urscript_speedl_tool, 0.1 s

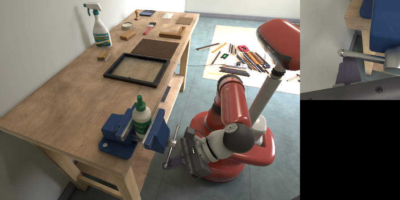R 27 521 227, -80 59 -5, -7 0 100, 0. Camera 1424, -4 71 71, 100 5 0

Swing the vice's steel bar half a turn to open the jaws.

speedl(in_tool([0.059, 0.001, -0.060, 0.00, 0.00, 0.00]), a=5)
rq_move(254)
